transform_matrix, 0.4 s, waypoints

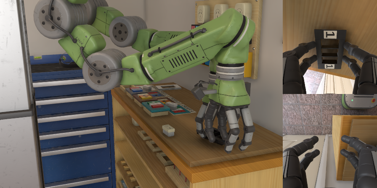R 367 -396 97, 0 0 -100, -3 100 0, 50, tips 18 -33 146, 18 33 147, -18 34 146, -18 -34 147. L 442 -229 45, 0 0 -100, 96 28 0, 60, tips 18 38 146, 18 -38 146, -18 -38 147, -18 38 147. Base. Camera -21 -991 391, 28 93 -25, 95 -30 -2
right matrix: -0.999 -0.034 -0.002 0.367 -0.034 0.999 0.000 -0.396 0.002 0.001 -1.000 0.097; gripper: 0.050; thumb: 0.018 -0.033 0.146; index: 0.018 0.033 0.147; middle: -0.018 0.034 0.146; ring: -0.018 -0.034 0.147
left matrix: -0.283 0.959 -0.004 0.442 0.959 0.283 0.000 -0.229 0.001 -0.004 -1.000 0.045; gripper: 0.060; thumb: 0.018 0.038 0.146; index: 0.018 -0.038 0.146; middle: -0.018 -0.038 0.147; ring: -0.018 0.038 0.147
base: 0.000 0.000 0.000

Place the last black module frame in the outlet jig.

right matrix: -0.999 -0.034 -0.001 0.367 -0.034 0.999 0.001 -0.395 0.001 0.001 -1.000 0.097; thumb: 0.018 -0.033 0.147; ring: -0.018 -0.033 0.147
left matrix: -0.283 0.959 -0.003 0.442 0.959 0.283 0.000 -0.219 0.001 -0.003 -1.000 0.089; gripper: 0.045; thumb: 0.018 0.028 0.145; index: 0.018 -0.024 0.145; middle: -0.018 -0.023 0.145; ring: -0.018 0.024 0.145
